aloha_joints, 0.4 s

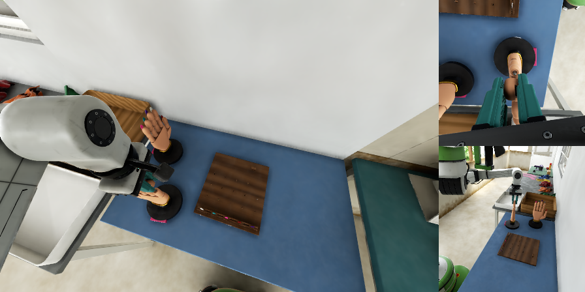R joints -107 78 83 96 -79 -98 -84, 587 401 1075, 0 0 -100, -99 -11 0, 19. Torso joints 534. Base. Head 10 59. Camera 509 207 1440, 51 9 -86, 17 -99 0
[-1.864, 1.360, 1.453, 1.679, -1.372, -1.705, -1.473, 0.20, 0.534, 0.000, 0.000, 0.000, 0.173, 1.029]

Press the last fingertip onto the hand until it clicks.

[-1.875, 1.337, 1.480, 1.666, -1.343, -1.678, -1.493, 0.10, 0.534, 0.000, 0.000, 0.000, 0.171, 1.028]
